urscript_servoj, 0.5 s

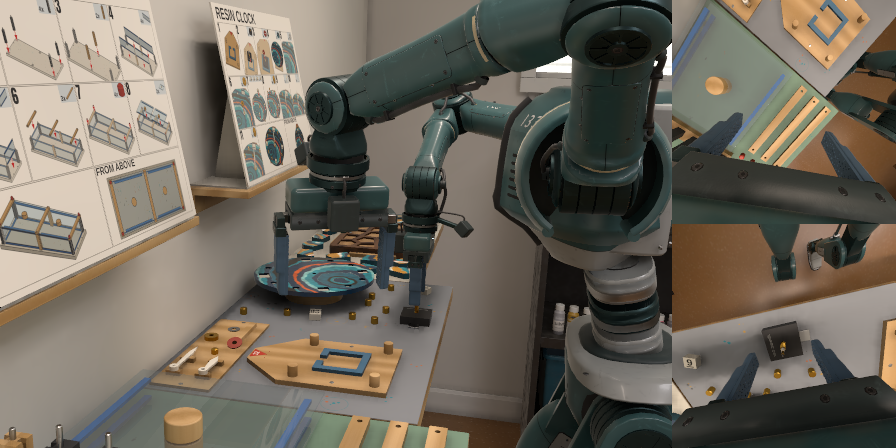R joints 99 48 -121 135 -103 69 -93, 298 -173 58, 0 0 -100, -2 100 0, 74. L joints -1 125 0 125 -56 64 -36, 340 332 229, 5 -12 -99, -89 -45 1, 110. Torso joints 441. Base. Camera 149 1116 482, 23 -95 -22, -97 -24 2
servoj([1.7265, 0.8418, -2.1116, 2.3552, -1.7997, 1.2029, -1.6315]) # right
rq_move(83) # right
servoj([-0.0254, 2.1767, -0.0077, 2.1778, -0.9770, 1.1107, -0.6223]) # left
rq_move(0) # left
set_torso([0.441])
set_base([0.000, 0.000, 0.0000])

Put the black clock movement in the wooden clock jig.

servoj([1.6966, 0.8374, -2.1318, 2.3441, -1.8450, 1.1849, -1.6220]) # right
servoj([-0.2067, 2.3200, -0.1052, 2.2113, -1.1143, 0.7237, 0.1877]) # left
set_torso([0.440])
